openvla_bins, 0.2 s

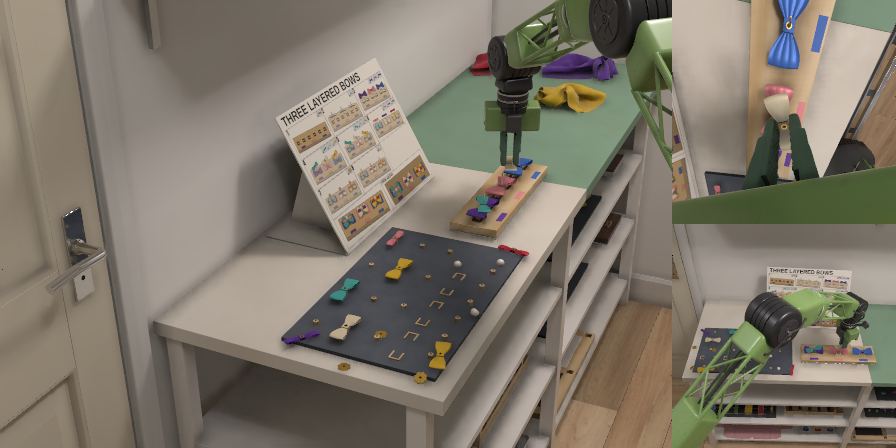R 368 -124 2059, 3 89 45, 100 0 -7, 15. Base. Camera 910, -3 -89 -45

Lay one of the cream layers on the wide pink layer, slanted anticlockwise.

124 130 127 128 128 128 1 128 128 128
